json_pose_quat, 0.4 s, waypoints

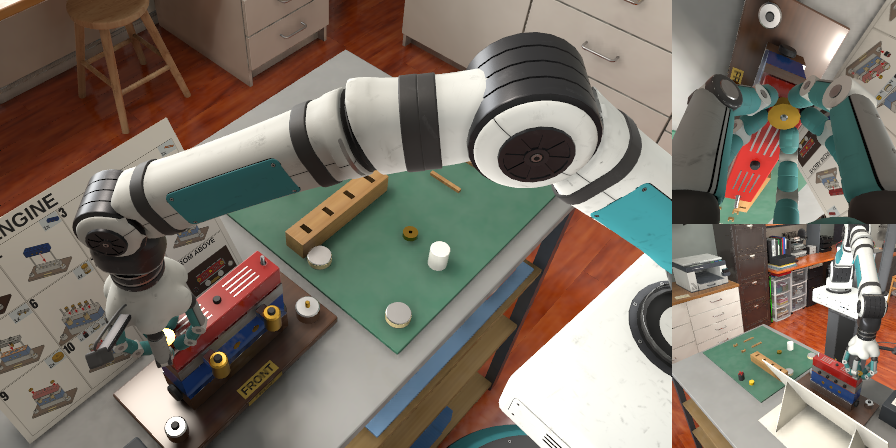R 506 476 186, 0 0 -100, 91 -41 0, 28, tips 0 -22 146, 20 -8 146, 16 14 146, -8 20 146, -18 -12 146. Base. Camera 42 588 951, 47 -41 -78, -65 -76 1
{"arm": {"position": [0.506, 0.476, 0.186], "rotation": [0.002, -0.838, -0.545, 0.000], "gripper": 0.028, "thumb": [0.000, -0.022, 0.146], "index": [0.020, -0.008, 0.146], "middle": [0.016, 0.014, 0.146], "ring": [-0.008, 0.020, 0.146], "little": [-0.018, -0.012, 0.146]}, "base": [0.000, 0.000, 0.000]}

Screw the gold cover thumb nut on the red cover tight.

{"arm": {"position": [0.505, 0.476, 0.186], "gripper": 0.036, "thumb": [0.000, -0.027, 0.146], "index": [0.025, -0.008, 0.147], "middle": [0.016, 0.021, 0.147], "ring": [-0.014, 0.021, 0.147], "little": [-0.024, -0.009, 0.147]}}
